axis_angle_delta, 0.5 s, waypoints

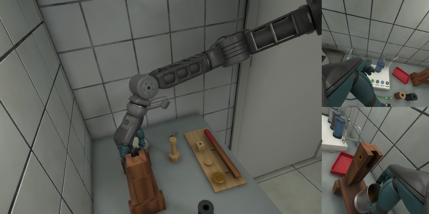R 709 -270 171, 0 0 -100, 82 57 0, 29, tips 15 16 124, 16 77 125, 6 44 71, -10 40 63. L 526 249 382, -10 -67 -74, -88 -29 38, 96, tips 15 12 123, 21 -106 124, 4 -106 125, -13 -107 122. Base. Camera 713 205 648, -19 -81 -55, -95 29 -10

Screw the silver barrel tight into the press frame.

right position: 0.0 0.0 -0.1; rotation: 0.00 -0.01 -1.00 48.7; gripper: 1.5; thumb: 0.2 1.6 -0.3; index: 0.1 -1.7 -0.3; middle: 0.0 0.0 -0.5; ring: 0.0 0.0 -0.5
left position: 0.0 0.0 0.0
base: 0.0 0.0 0.0
